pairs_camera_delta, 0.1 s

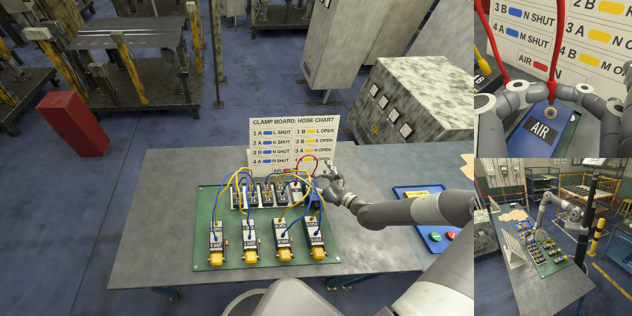R 339 85 944, -49 -41 77, 86 -40 32, 5, tips 0 -17 157, 30 99 175, 0 11 159, -30 96 176. Base. Head 39 52. Camera 895, 0 -62 -78

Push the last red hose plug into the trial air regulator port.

position x=+4 y=+12 z=+2 grip=-5 thumb thumb_x=+0 thumb_y=+15 thumb_z=-9 index index_x=+0 index_y=+0 index_z=+0 middle middle_x=+0 middle_y=-24 middle_z=-16 ring ring_x=+0 ring_y=+0 ring_z=+0 | base forward=+0 left=+0 turn_left=+0.0 | head pan=-0.2 tilt=+0.0
